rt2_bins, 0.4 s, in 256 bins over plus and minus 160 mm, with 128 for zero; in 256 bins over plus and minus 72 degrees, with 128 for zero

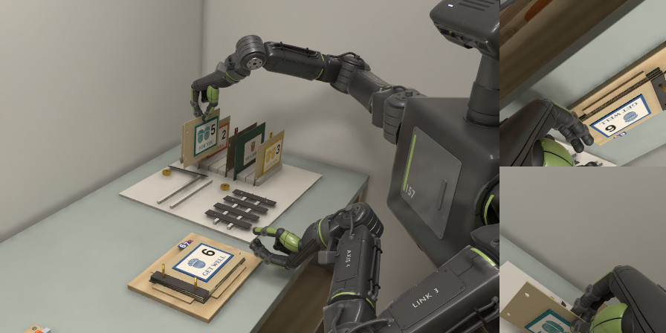R 439 -542 1062, 7 -6 -100, 78 -62 9, 0, tips 15 41 124, 24 53 125, 7 53 125, -10 41 58, -21 40 52. L 358 -147 939, 80 -59 4, 1 8 100, 18, tips 15 -30 125, 24 -63 125, 6 -63 125, -10 -40 66, -22 -40 59. Base. Camera 567 738 1528, -18 -89 -42, -98 17 7

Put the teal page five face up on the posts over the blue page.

0 120 173 133 163 128 127 255 128 128 128 128 128 128 128 128 128 128 130 126 128 129 127 119 99 130 137 93 103 206 128 128 128 128 128 128 128 128 128 128 128 128 128 128 128 128 128 128
